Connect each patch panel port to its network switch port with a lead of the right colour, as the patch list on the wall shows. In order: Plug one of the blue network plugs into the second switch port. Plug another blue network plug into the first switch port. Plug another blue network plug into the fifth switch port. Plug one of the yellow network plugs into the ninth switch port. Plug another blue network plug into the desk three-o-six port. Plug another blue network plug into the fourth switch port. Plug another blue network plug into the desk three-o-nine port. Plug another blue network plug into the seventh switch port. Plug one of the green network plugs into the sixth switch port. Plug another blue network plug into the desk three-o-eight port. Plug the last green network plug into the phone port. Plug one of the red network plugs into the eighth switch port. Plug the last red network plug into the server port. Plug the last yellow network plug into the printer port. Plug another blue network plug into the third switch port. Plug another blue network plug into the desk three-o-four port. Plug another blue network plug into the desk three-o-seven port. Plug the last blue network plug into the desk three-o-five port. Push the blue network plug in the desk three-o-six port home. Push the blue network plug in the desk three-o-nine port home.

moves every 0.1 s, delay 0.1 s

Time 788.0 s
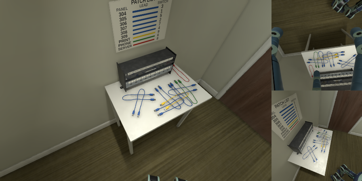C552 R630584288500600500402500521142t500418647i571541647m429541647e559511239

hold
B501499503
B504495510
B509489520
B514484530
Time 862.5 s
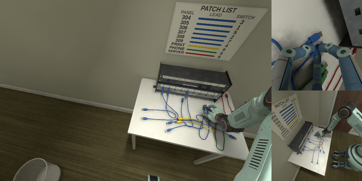C552 R623688349514570570592464517010t500487645i509505644m487510646e594561288

Ri495497497
R501500499t500508497i494497497m511490494
R500494497500501500500t500513493i488493492m517487489
R500487494500504500500t500512494i490494494m515487490
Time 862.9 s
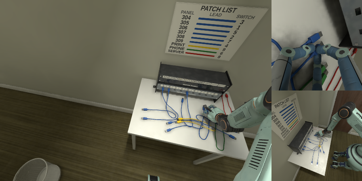C552 R623688349514570570592464517007t500488645i505503642m487509646e594560287

R502483490500512500500t500510495i495497497m512489492
R503484485500522500500i496498498
R504487482500528500500t500511494m513488491
R506490479500531500500t500513493i493497496m515486489
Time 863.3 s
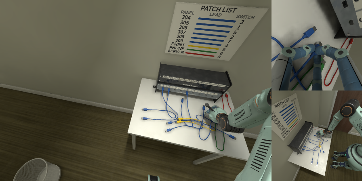C552 R624681344530570565593465495005t500488646i504502642m488509646e588552287

R508495477499532500500t500514492i491495494m517485488
R508500476499533500500t500515492m517484487
R508501477500532500500
R508503478500529500500
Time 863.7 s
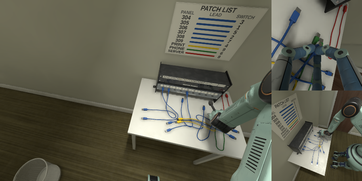C552 R628679333555571544581465453005t500488645i503502642m487509645e580550289

R507507483499523500500
R506512489499516500500
R504513494500509499500
R502512497500505499500t500510495i497499499m511486492
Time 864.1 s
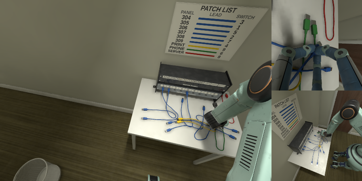C552 R632683327566571526564465432005t500488645i503502641m487509645e579554293

R501507499
hold
Ri498500499
hold
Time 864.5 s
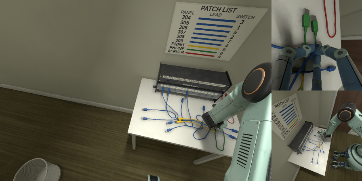C552 R632685326567571524562465430005t500487646i503502642m487508646e579556294

Rt500508496i499500500m509491494
Rt500503499m503496498
Rt500499500i501500500m499500500
Rt500497500i503501500m497501500
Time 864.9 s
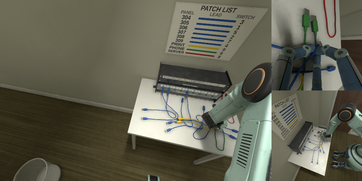C552 R632685326567571524562465430006t500487646i503502642m486509646e579556294

Rt500495500i505503500m496502500
hold
hold
Rt500498500i507504503m500499500
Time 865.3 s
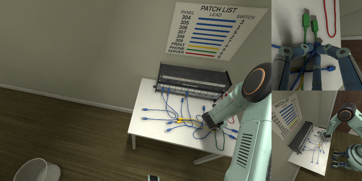C552 R632685326567571524562465430016t500482646i508504642m483511646e579556294

Rt500498500i508504503m500499500
Ri508504503
Ri505503502
Ri503502502
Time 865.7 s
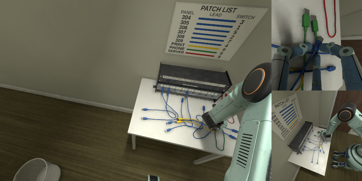C552 R632685326567571524562465430022t500480646i515508645m483510646e579556294

hold
R500499500i501501501
R500493500
R499486500500499500500
R495483504500493500500
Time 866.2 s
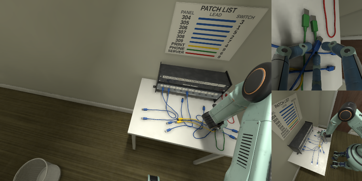C552 R632683326567570524562465430024t500480646i517510647m483510646e578553292

R490484509500485500500
R485491513500478500500
R482497515500474500500
R481500517500472500500
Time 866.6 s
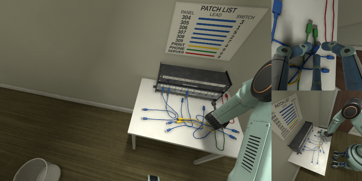C552 R627678331559570540578464448024t500480646i517510647m483510646e579549289

R481500517500471500500
R482501517500471500500
R483501516500473501500
R486502513500479501500
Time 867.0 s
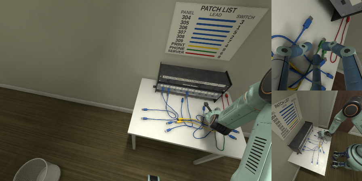C552 R618678339538571560592464484024t500480646i517510647m483510646e582549287

R491501508500485500500
R495501505
R499500502501497501500
R500500500
